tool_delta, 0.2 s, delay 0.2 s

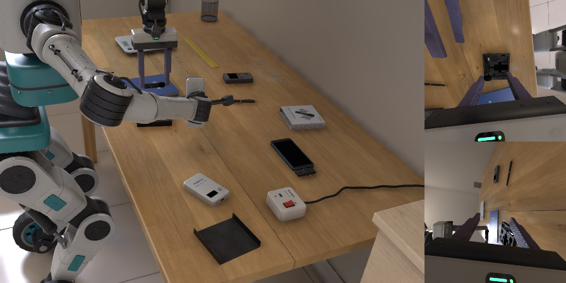R -12 693 1281, -7 36 93, 5 93 -36, 87. L -131 694 1356, 0 100 0, -95 1 -30, 65. Base. Camera 817, 4 55 83, 100 -7 0

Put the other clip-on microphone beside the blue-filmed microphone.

R567518477463532505522 L519509512499500505495 B500500500
